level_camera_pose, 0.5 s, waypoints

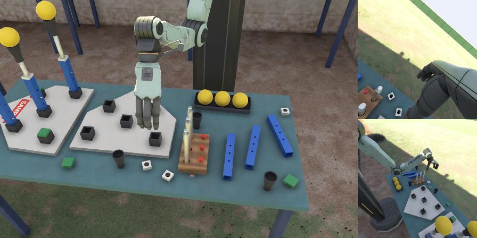R -98 675 717, 0 100 2, -8 2 -100, 105, tips 20 -6 149, 27 117 150, 5 119 150, -16 119 145. Base. Camera 991, -2 71 71, 100 3 0
R476669429500600502492502400105t500500500i500500500m500500500r500500500 B500500500

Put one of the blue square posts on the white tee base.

R506684430496600507530508405066t500520500i500480500m500478500r500479500
